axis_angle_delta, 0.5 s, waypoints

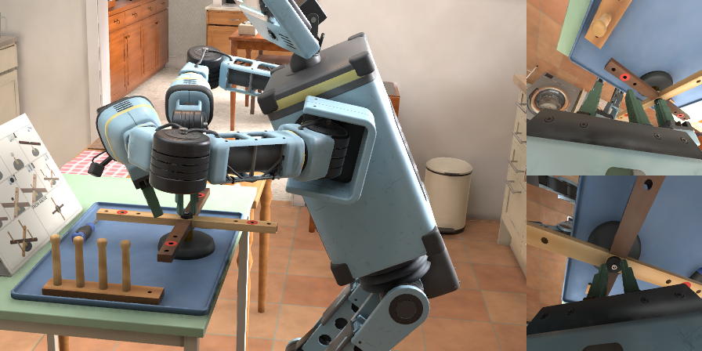R 375 4 108, 1 0 -100, 84 54 1, 23. L 403 210 189, -31 -14 -94, 41 -91 1, 42. Base. Camera 46 1662 759, 8 -95 -32, -99 -10 4

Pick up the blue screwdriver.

right position: 2.7 -0.6 3.1; rotation: -0.10 -0.06 0.99 13.7
left position: 0.0 0.0 0.0
base: 0.0 0.0 0.0
